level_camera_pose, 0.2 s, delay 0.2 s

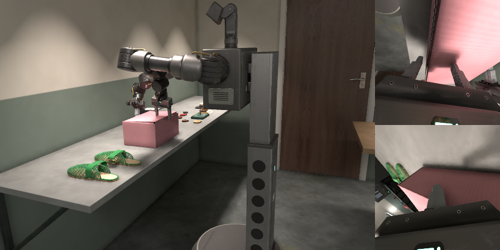R -325 402 1805, 0 78 -63, 31 60 74, 0. L -152 365 1700, 0 91 41, -91 -17 38, 70. Base. Camera 522, -1 24 97, 100 3 0
R419600701500578437531560574000 L462591675500591541409483538070 B500500500

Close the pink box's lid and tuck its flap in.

L463595675503592540409486539070
